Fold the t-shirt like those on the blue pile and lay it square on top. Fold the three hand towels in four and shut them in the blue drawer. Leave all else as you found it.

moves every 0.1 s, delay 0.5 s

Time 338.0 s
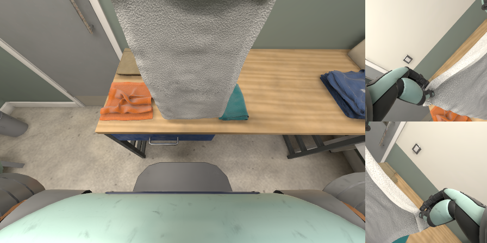C563 R529516321500599510500490599000t514538602i519550605m504549604e599496280 L473516321500599510499510401000t515464603i519450605m506454604e404503292 E500557

hold
hold
hold
hold
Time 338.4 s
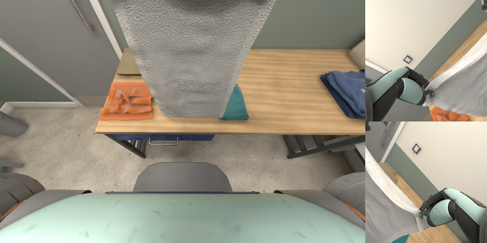C563 R529516321500599510500490599000t514538602i519550605m504549604e599497280 L473516321500599510499510401000t515464603i519450605m506454604e404503292 E500557

hold
hold
hold
hold
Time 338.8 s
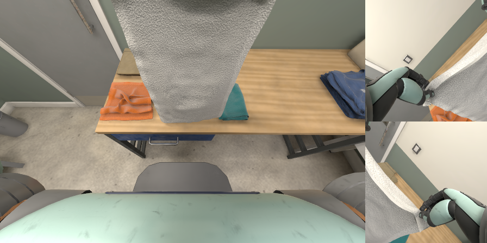C563 R529516321500599510500490599000t514538602i519550605m504549604e599497280 L473516321500599510499510401000t515464603i519450605m506454604e404503292 E500557

hold
hold
hold
hold
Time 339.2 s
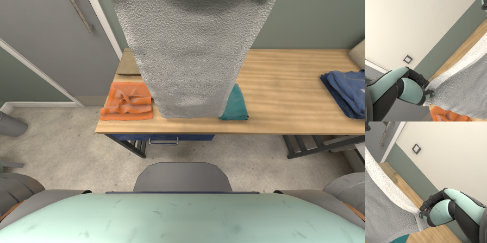C563 R529516321500599510500490599000t514538602i519550605m504549604e599497280 L473516321500599510499510401000t515464603i519450605m506454604e404503292 E500557

hold
hold
hold
hold
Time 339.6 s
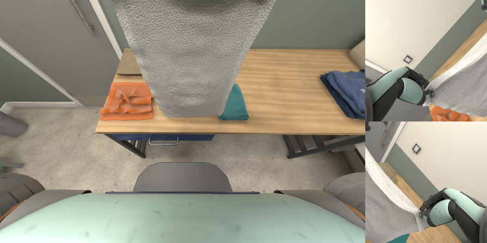C563 R529516321500599510500490599000t514538602i519550605m504549604e599497280 L473516321500599510499510401000t515464603i519450605m506454604e404503292 E500557

hold
hold
hold
hold
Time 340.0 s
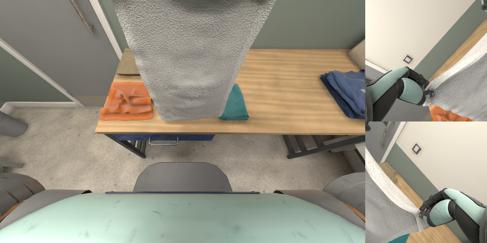C563 R529516321500599510500490599000t514538602i519550605m504549604e599497280 L473516321500599510499510401000t515464603i519450605m506454604e404503292 E500557

hold
hold
hold
hold
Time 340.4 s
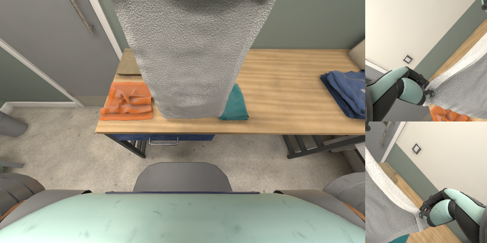C563 R529516321500599510500490599000t514538602i519550605m504549604e599497280 L473516321500599510499510401000t515464603i519450605m506454604e404503292 E500557

hold
hold
hold
hold
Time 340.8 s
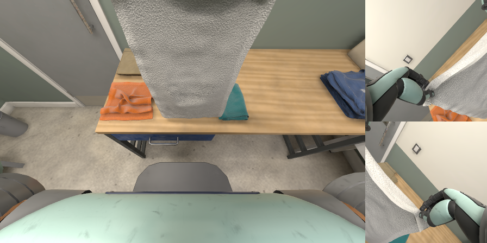C563 R529516321500599510500490599000t514538602i519550605m504549604e599497280 L473516321500599510499510401000t515464603i519450605m506454604e404503292 E500557

hold
hold
hold
hold
